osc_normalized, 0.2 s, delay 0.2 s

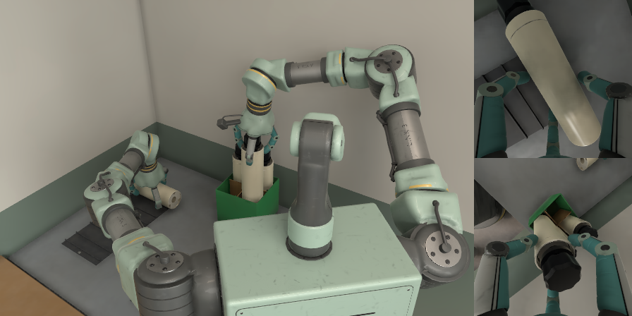R 555 -3 1025, 24 7 -97, 91 -36 20, 55, tips 0 -35 146, 30 18 146, -31 18 146. L 731 290 794, 34 2 -94, 70 -67 24, 84, tips 0 52 147, 43 -25 147, -42 -24 146. Base. Camera -463 166 1676, 83 -10 -54, -14 -99 -3

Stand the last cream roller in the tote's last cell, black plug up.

[0.001, -0.004, -0.162, 0.000, 0.000, 0.000, 0.44, 0.000, 0.000, 0.000, 0.000, 0.000, 0.000, 0.000, 0.000, 0.000, 0.000, 0.000, 0.000, 0.000, 0.000, 0.000, -0.04, 0.000, 0.025, 0.000, -0.013, 0.013, 0.000, 0.019, 0.018, -0.002, 0.000, 0.000, 0.000]
